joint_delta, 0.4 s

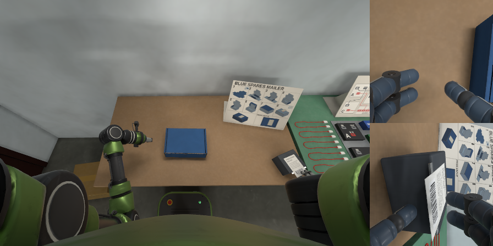R joints 90 31 31 33 -78 -123, 261 -660 898, 90 34 -27, 25 9 96, 32, tips 0 -25 146, 12 24 147, -12 24 146. L joints 16 -13 119 43 -100 78, 429 230 996, 30 0 -95, 0 -100 -1, 28, tips 0 23 146, 12 -22 146, -12 -22 146. Torso joints 782. Base. Head 0 60. Camera 98 -2 1771, 50 0 -87, 0 -100 0

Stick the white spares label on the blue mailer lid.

R496497503502501503490t500505500i500494500m500495500 L499500500500500500501t500500501m500500500 B500500500
